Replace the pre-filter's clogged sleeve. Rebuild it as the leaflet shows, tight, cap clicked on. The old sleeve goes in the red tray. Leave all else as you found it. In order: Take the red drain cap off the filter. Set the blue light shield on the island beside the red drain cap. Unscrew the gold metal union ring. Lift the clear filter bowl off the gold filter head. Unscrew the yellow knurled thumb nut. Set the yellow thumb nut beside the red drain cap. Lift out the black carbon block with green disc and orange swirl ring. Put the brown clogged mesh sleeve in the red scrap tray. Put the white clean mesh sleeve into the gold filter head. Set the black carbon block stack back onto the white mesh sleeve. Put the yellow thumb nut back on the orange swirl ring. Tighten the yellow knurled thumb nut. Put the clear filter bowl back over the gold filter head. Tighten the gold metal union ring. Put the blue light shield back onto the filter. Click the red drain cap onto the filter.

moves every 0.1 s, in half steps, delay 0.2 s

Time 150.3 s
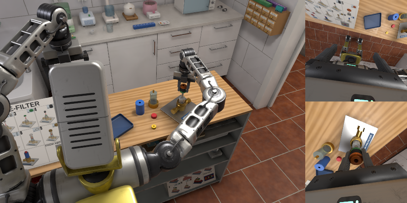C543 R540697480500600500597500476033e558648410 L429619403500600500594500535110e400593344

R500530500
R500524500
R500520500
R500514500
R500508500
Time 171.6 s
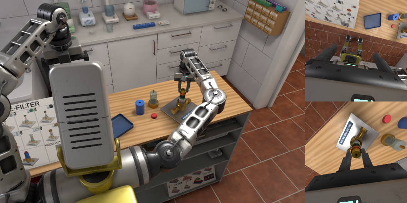C543 R540697480500600500400500507024e559650410 L429619403500600500594500535110e400593344

R500500500500614500500
R500500500500616500500
R500500500500616500500e499498502
R500500500500616500500
R500500500500616500500
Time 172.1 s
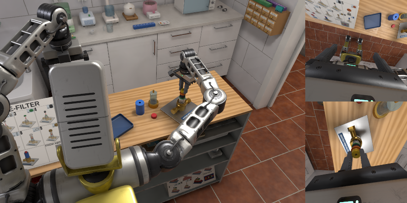C543 R540697480500600500447500585024e559650410 L429619403500600500594500535110e400593343

R500500500500616500500e498490501
R501500502500616500500
R499500502500616500500
R501500502500616500500
R501500502500616500500
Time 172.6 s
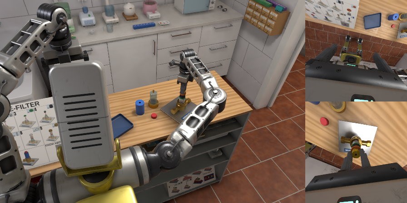C543 R540697479500600500552500586024e559648410 L429619403500600500594500535110e400593344

R501500502500616500500e498494501
R501500502500616500500
R501500502501618502500
R501500502501618502500e499494498
R501500502500616500500
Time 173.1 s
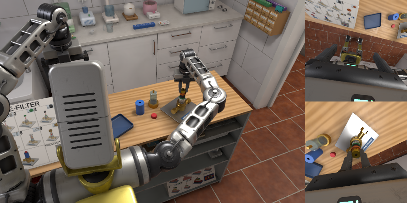C543 R540697479500600500600500492024e558648410 L429619403500600500594500535110e400593344

R501500502500616500500
R501500502500616500500
R501500502500616500500
R501500502502616499500e500496500
R501500502500616500500
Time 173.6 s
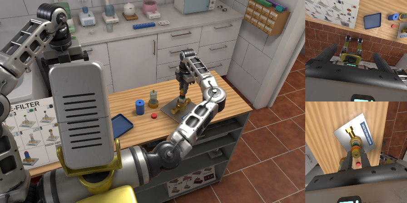C543 R540697479500600500538500407024e558648410 L429619403500600500594500535110e400593344

R501500502500616500500e498490499
R501500502500610500500
R501500502500580500500
R500500500500542500512
R500500500500498500500
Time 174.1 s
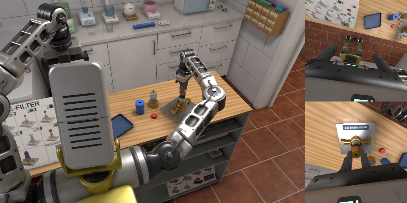C543 R540697480500600500435500424024e558646410 L429619403500600500594500535110e400593344

R500500500500458500500
R500500500500422500500
R500500500500396500500
R502500499500386500500e500498500
R500500500500384500500
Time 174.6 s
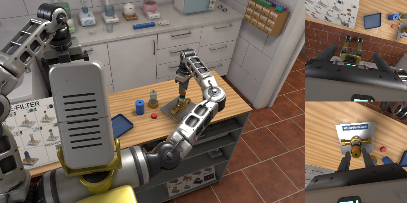C543 R540697480500600500447500415036e558647410 L429619403500600500594500535110e400593344

R498498501500384500500
R500502500500384500500
R502500499500384500500e501498498
R500500500500384500500
R498500501500384500500
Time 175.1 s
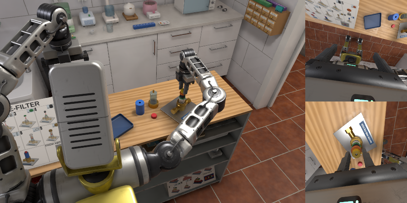C543 R540697480500600500551500414036e558648410 L429619403500600500594500535110e400593344

R500500500500384500500
R500500500500384500500e500500500
R502500499500384500500
R500500500502384499500
R500500500502384499500
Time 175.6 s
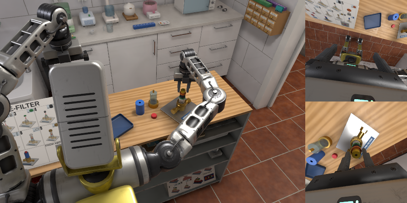C543 R540697480500600500600500507036e558648410 L429619403500600500594500535110e400593344

R500500500499384498500e498498501
R500500500499384498500
R500500500500384500500
R502502499500384500500e501502502
R500500500500384500500
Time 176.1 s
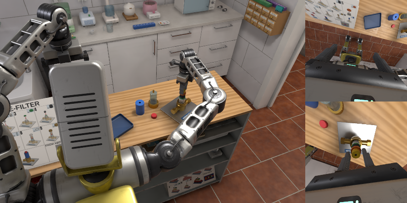C543 R540697480500600500538500593036e559649410 L429619403500600500594500535110e400593344

R498498501500384500500
R500500500499384498500e499498498
R502500499500384500500
R500500500500384500500
R500502500500392500500
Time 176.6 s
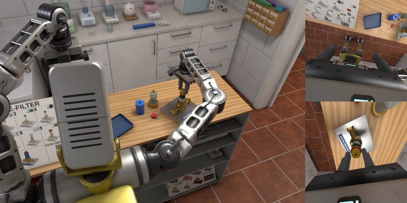C543 R540697480500600500434500575036e559650410 L429619403500600500594500535110e400593344

R500500500500422500500
R500500500500456500500e499494498
R500500500500480500500
hold
hold
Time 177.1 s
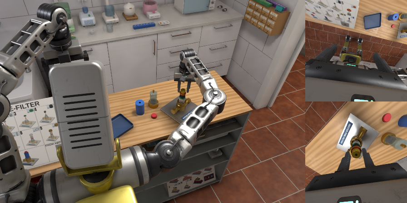C543 R540697480500600500400500503036e559650410 L429619403500600500594500535110e400593344

hold
R500500500500522500482
R500500500500548500500
R500500500500578500500
R500500500500604500500
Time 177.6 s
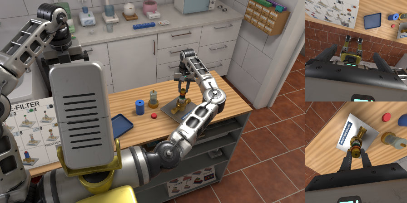C543 R540697480500600500401500512024e558650410 L429619403500600500594500535110e400593344

R500500500500614500500e501492496
R500500500500616500500
R500500500500616500500
R500500500500616500500
R498500501500616500500
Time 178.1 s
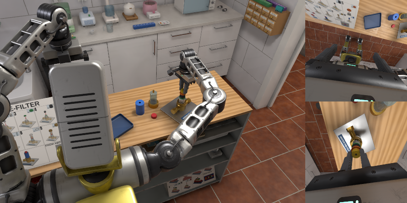C543 R540697480500600500456500590024e559649410 L429619403500600500594500535110e400593344

R498500501500616500500e499494498
R498500501500616500500
R499500502500616500500
R501500502500616500500
R501500502500616500500e499496498
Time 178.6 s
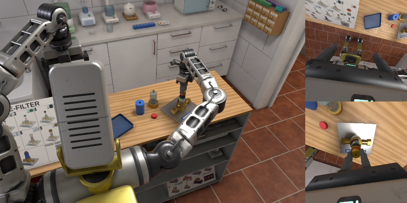C543 R540697479500600500561500579024e559649410 L430619403500600500594500535110e400593344

R501500502500618500500
R499500502500618500500
R501500502500616500500e499496498
R501500502502616499500
R501500502502616499500
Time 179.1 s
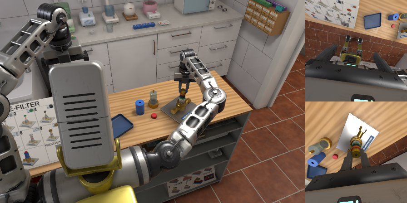C543 R540697479500600500598500481024e558649410 L429619403500600500594500535110e400593344

R501500502500616500500e498496501
R501500502500616500500
R501500502500616500500e499492496
R501500502500616500500
R501500502500616500500
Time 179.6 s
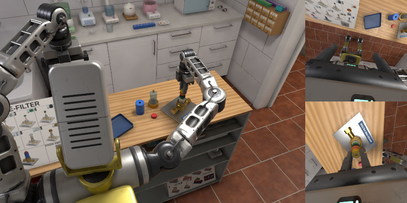C543 R540697479500600500527500404024e558648410 L429619403500600500594500535110e400593344

R501500502500616500500
R502500501500610500500e499494498
R502500499500580500500
R500500500500542500512
R500500500500498500500
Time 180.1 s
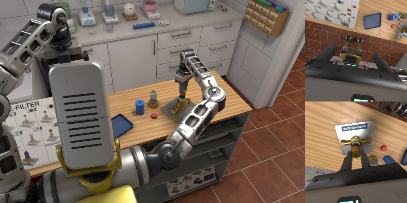C543 R540698480500600500430500428024e558647410 L429619403500600500594500535110e400593344

R500500500500460500500
R500500500500422500500
R500500500500396500500
R500500500500386500500e499496498
R500500500500384500500
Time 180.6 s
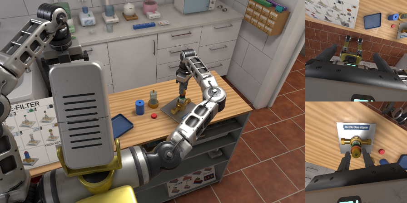C543 R540697480500600500456500410036e558647410 L429619403500600500594500535110e400593344

R500500500500384500500
R500502500500384500500
R500500500500384500500
R500500500500384500500e499496498
R502500499500384500500
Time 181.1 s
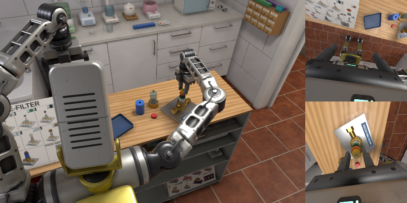C543 R540698480500600500560500420036e558648410 L429619403500600500594500535110e400593344

R500498500502384499500
R500500500500384500500
R500500500500384500500
R500500500500384500500e500500500
R500502500499384498500
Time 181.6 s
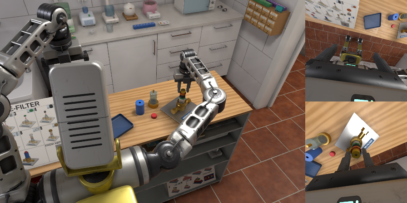C543 R540697480500600500598500518036e559649410 L429619403500600500594500535110e400593344

R500500500500384500500
R500500500500384500500e501500498
R500500500500384500500
R498500501500384500500
R500500500500384500500e500502500
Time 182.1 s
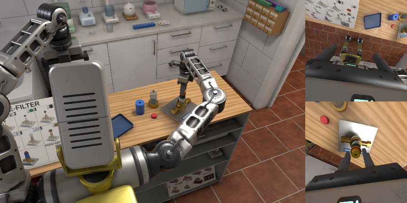C543 R540698480500600500528500596036e559649410 L429619403500600500594500535110e400593344

R502500499502384499500
R500500500502384499500
R500500500500384500500e500500500
R500500500500384500500
R500500500500390500500
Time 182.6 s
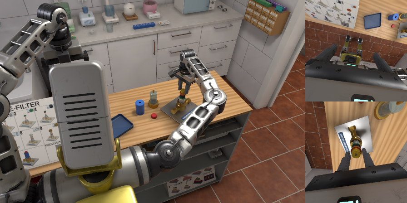C543 R540698480500600500426500568036e559650410 L429619403500600500594500535110e400593344

R500500500500422500500
R500500500500456500500e498494501
R500500500500480500500
hold
hold
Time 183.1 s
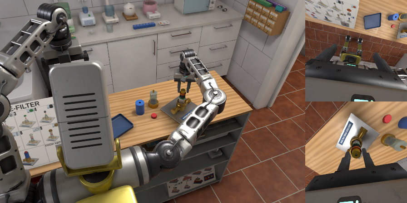C543 R540698480500600500400500501036e559650410 L429619403500600500594500535110e400593344

hold
R500500500500516500464
R500500500499536498500
R500500500500556500500
R500500500500574500500
R500500500500582500500
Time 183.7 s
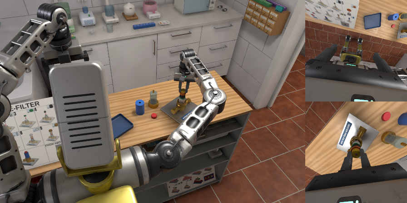C543 R540697480500600500401500513023e559650410 L429619403500600500594500535110e400593344

R500500500500582500500e500496500
R500500500500582500500
R500500500500584500500
R500500500500584500500
R500500500500584500500e498494501
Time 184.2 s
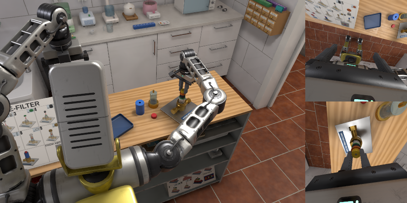C543 R540697480500600500436500577023e559650410 L429619403500600500594500535110e400593344

R500500500500584500500
R500500500500582500500
R498500501500582500500
R498500501500580500500
R498500501500560500500e499494498
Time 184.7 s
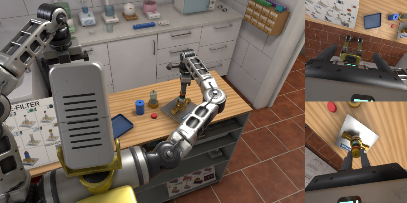C543 R540698480500600500511500599023e559649410 L429619403500600500594500535110e400593344

R500500500500538500500
R501500502500528500500
R501500502500528500500
R499500502500528500500
R499500502500530500500
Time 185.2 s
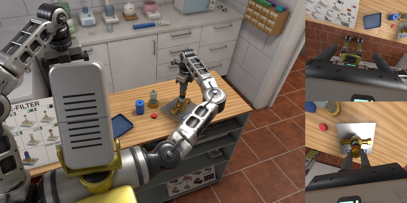C543 R540698479500600500558500581023e559649410 L429619403500600500594500535110e400593344

R501500502500550500500
R501500502502572499500
R501500502502582499500e501494498
R501500502500580500500
R501500502500560500500
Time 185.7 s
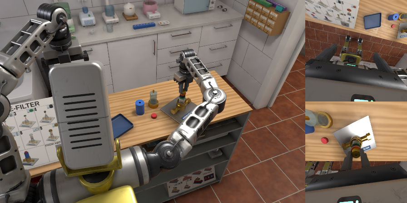C543 R540698479500600500587500549023e559649410 L429619403500600500594500535110e400593344

R501500502500538500500
R501500502502530499500
R500500500500496500500
hold
hold
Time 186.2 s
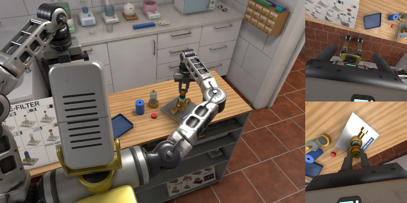C543 R540698479500600500600500500023e559649410 L429619403500600500594500535110e400593344

hold
hold
R500500500500514500500
R501500502500530500500
R501500502500538500500
R501500502500540500500
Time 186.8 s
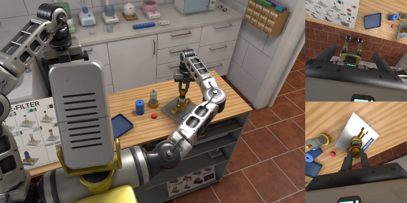C543 R540698479500600500600500503023e559649410 L429619403500600500594500535110e400593344

R501500502500540500500
R501500502502536499500
R501500502502524499500
R500500500
hold
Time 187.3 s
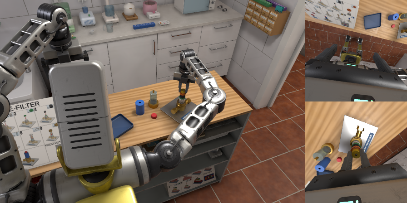C543 R540698480500600500596500471024e559649410 L429619403500600500594500535110e400593344

hold
R500500500500502500527
hold
hold
hold
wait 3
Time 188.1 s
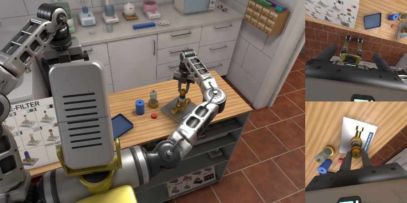C543 R540698480500600500594500467044e559649410 L429619403500600500594500535110e400593344

hold
R500490500
R500474500e494482502
R486464502500500500517e488482507
R465464507500498500500e477482514
R435476513500494500500
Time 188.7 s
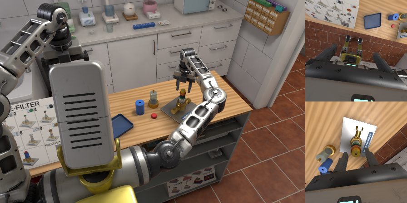C543 R540695480500600500594500467051e558648410 L429619403500600500594500535110e400593344

R404490522500492500500
R386506524500490500500
R384516525500490500500
R398522521500492500500
R421526515500494500500e444502523
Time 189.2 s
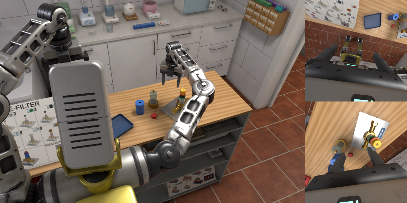C543 R520690484500600500596500472068e546644418 L429619403500600500594500535110e400593343

R451530509e464504514
R475532507501498502500
R490526503
R498512501
R500502500
